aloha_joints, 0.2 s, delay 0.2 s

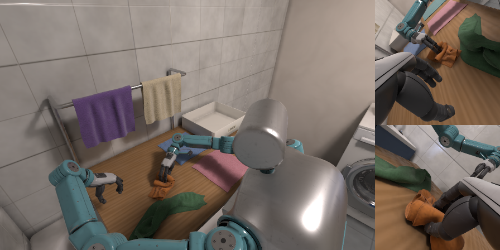R joints 80 11 -63 48 122 -75 -84, 573 23 24, -13 45 -89, -23 85 46, 14, tips 14 28 125, 21 56 126, 4 57 126. L joints 89 40 -48 61 100 -100 -68, 596 286 132, 0 -1 -100, 1 100 -1, 50, tips 15 -14 124, 21 -79 126, 4 -79 125. Torso joints 184. Base. Camera 30 456 762, 57 -64 -51, -75 -66 -1
[1.561, 0.700, -0.842, 1.059, 1.750, -1.753, -1.195, 0.52, 0.015, -0.014, 0.124, 0.021, -0.079, 0.126, 0.004, -0.079, 0.125, 1.394, 0.195, -1.107, 0.837, 2.135, -1.312, -1.462, 0.14, 0.014, 0.028, 0.125, 0.021, 0.056, 0.126, 0.004, 0.057, 0.126, 0.184, 0.000, 0.000, 0.000]

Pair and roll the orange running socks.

[1.561, 0.699, -0.842, 1.057, 1.750, -1.752, -1.197, 0.52, 0.015, -0.014, 0.124, 0.021, -0.080, 0.125, 0.004, -0.079, 0.125, 1.491, 0.234, -1.199, 0.874, 2.102, -1.331, -1.387, 0.01, 0.016, 0.038, 0.122, 0.021, 0.049, 0.124, 0.004, 0.053, 0.124, 0.185, 0.000, 0.000, 0.000]
